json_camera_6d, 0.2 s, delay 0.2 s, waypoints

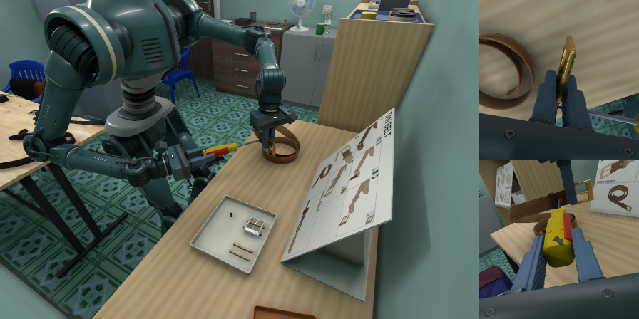R -94 -18 732, 91 -27 33, 42 59 -68, 28. L 91 -53 778, 2 76 64, -91 28 -31, 8. Base. Camera 568, -1 -78 -63
{"right": {"position": [-0.094, -0.018, 0.732], "rotation": [0.016, -0.759, -0.650, 0.424, 0.594, -0.684], "gripper": 0.028}, "left": {"position": [0.091, -0.053, 0.778], "rotation": [0.420, 0.579, -0.699, -0.907, 0.284, -0.310], "gripper": 0.008}, "base": [0.000, 0.000, 0.000]}

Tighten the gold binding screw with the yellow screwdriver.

{"right": {"position": [-0.092, -0.019, 0.733], "rotation": [0.278, -0.221, -0.935, 0.323, 0.938, -0.126], "gripper": 0.000}, "left": {"position": [0.087, -0.052, 0.776], "rotation": [0.421, 0.577, -0.700, -0.907, 0.274, -0.320], "gripper": 0.000}, "base": [0.000, 0.000, 0.001]}
